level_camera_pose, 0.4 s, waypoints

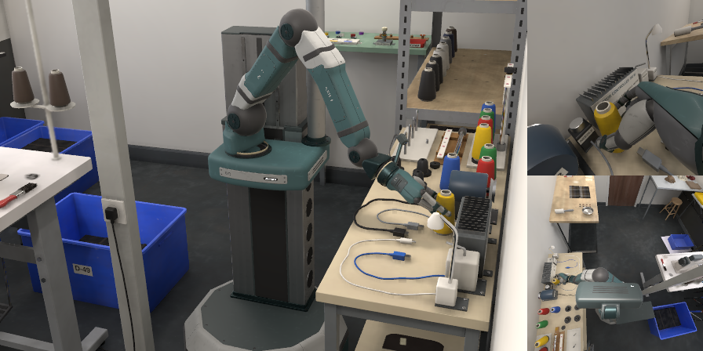R 406 758 1478, 84 55 1, 0 1 -100, 42, tips 15 8 125, 15 86 125, 6 44 75. Base. Camera 1612, -2 41 91, 100 4 0
R602690619584555501500501400042t500500500i500500500m500500500 B500500500

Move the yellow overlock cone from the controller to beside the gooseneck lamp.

R602690620584555500500500400034t500505500i499494501
